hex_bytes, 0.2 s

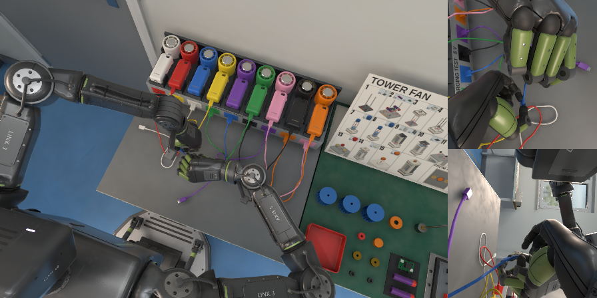R -103 839 247, -53 51 67, -84 -25 -47, 4, tips 17 33 106, 18 61 108, 7 44 73, -10 40 66, -21 39 59. L -134 879 289, -47 88 -6, -88 -48 -1, 2, tips 18 -34 106, 18 -58 108, 7 -45 63, -10 -42 56, -22 -42 51. Base. Camera 951, 1 95 32, 100 -1 0

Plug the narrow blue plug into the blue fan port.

7AB88C6EC83A7E772AEB48027E77FF80180E8018007FF80F8008008008047FD80F800800800800800800FFF800800800800800800800800800800800800800800800800800800
